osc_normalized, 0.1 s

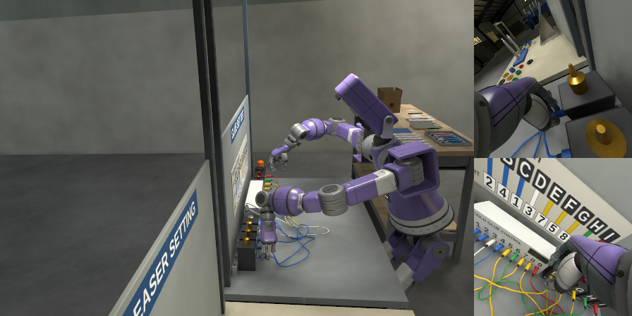R 461 -349 225, 0 0 -100, 98 -18 0, 27, tips 15 26 124, 23 68 126, 6 67 126, -10 40 66. L 607 177 60, 7 -1 -100, 4 -100 1, 7, tips 14 -35 124, 24 -57 126, 7 -58 125, -10 -43 57. Base. Camera 745 1429 899, -4 -95 -32, -100 6 -5

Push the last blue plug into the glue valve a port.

[0.000, 0.000, 0.000, 0.000, 0.000, 0.000, 0.44, 0.000, 0.000, 0.000, 0.000, 0.000, 0.000, 0.000, 0.000, 0.000, 0.000, 0.000, 0.000, 0.009, -0.003, 0.006, 0.000, 0.000, 0.000, 1.00, 0.000, 0.000, 0.000, 0.000, 0.000, 0.000, 0.000, 0.003, -0.008, 0.000, 0.000, 0.000, 0.000, 0.000, 0.000]
